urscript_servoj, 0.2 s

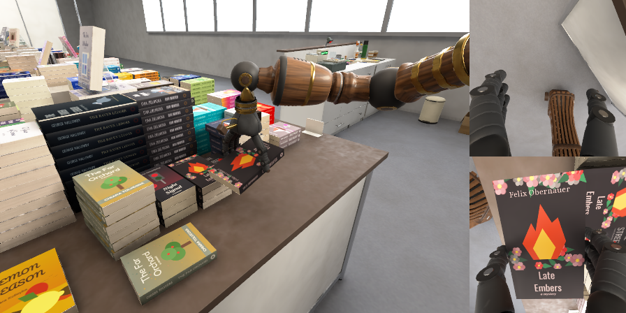R joints 7 62 89 61 -97 41, 460 -595 164, -1 -2 -100, 73 -68 0, 119, tips 0 -75 144, 23 62 147, 0 62 147, -23 62 147. L joints 48 0 54 0 -103 90, 699 236 131, 0 0 -100, 0 -100 0, 126, tips 0 76 145, 23 -74 147, 0 -74 147, -23 -74 147. Torso joints 872. Camera 463 63 510, 4 -89 -46, -100 -4 -1
servoj([0.1270, 1.0869, 1.5456, 1.0627, -1.6994, 0.7218]) # right
rq_move(13) # right
set_thumb([0.000, -0.075, 0.144]) # right
set_index([0.023, 0.062, 0.147]) # right
set_middle([0.000, 0.062, 0.147]) # right
set_ring([-0.023, 0.062, 0.147]) # right
servoj([0.8438, -0.0002, 0.9494, -0.0006, -1.7934, 1.5710]) # left
rq_move(0) # left
set_thumb([0.000, 0.076, 0.145]) # left
set_index([0.023, -0.074, 0.147]) # left
set_middle([0.000, -0.074, 0.147]) # left
set_ring([-0.023, -0.074, 0.147]) # left
set_torso([0.872])

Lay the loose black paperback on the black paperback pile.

servoj([0.2079, 1.0200, 1.5274, 0.9719, -1.7318, 1.0082]) # right
rq_move(43) # right
set_thumb([0.000, -0.049, 0.150]) # right
set_index([0.023, 0.046, 0.149]) # right
set_middle([0.000, 0.045, 0.148]) # right
set_ring([-0.023, 0.046, 0.149]) # right
servoj([0.8430, 0.0003, 0.9507, 0.0002, -1.7939, 1.5708]) # left
